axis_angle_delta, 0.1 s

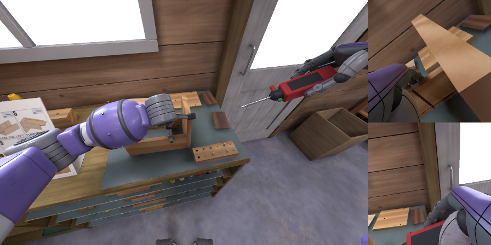R 443 -295 335, 11 63 -77, 98 -17 0, 33, tips -5 21 121, 21 65 124, 5 72 125, -12 79 122. L 495 60 90, 1 0 -100, -99 -15 -1, 96, tips 15 30 112, 21 -122 113, 4 -122 115, -13 -121 113. Base. Head 0 49. Camera 160 0 501, 66 0 -75, 0 -100 0

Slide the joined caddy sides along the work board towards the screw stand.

right position: 0.0 0.0 0.1; gripper: 1.8; thumb: 1.2 3.4 -0.9; index: -0.1 -1.5 -0.6; middle: 0.0 -1.5 -0.5; ring: 0.0 -0.4 0.0
left position: 0.3 -3.0 -0.2; rotation: -0.01 0.25 0.97 1.4; thumb: -0.1 -0.7 0.3; index: 0.0 0.7 0.3; middle: 0.1 0.6 0.2; ring: 0.1 1.0 0.4
base: 0.0 0.0 0.0
head: -0.2 -0.2
